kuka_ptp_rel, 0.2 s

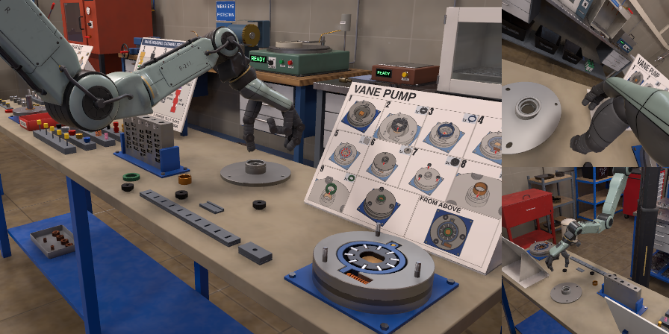R joints -58 31 77 -22 -78 35, 498 548 120, 0 -1 -100, 93 37 0, 73, tips 20 10 149, 31 102 150, 8 102 150, -13 48 80. Torso joints 693. Base. Camera 622 -575 430, -14 94 -31, 99 15 0

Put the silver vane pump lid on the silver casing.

PTP_REL {A1 -2.52, A2 2.78, A3 -6.91, A4 2.01, A5 5.41, A6 -3.01}
GRIP(73.1)
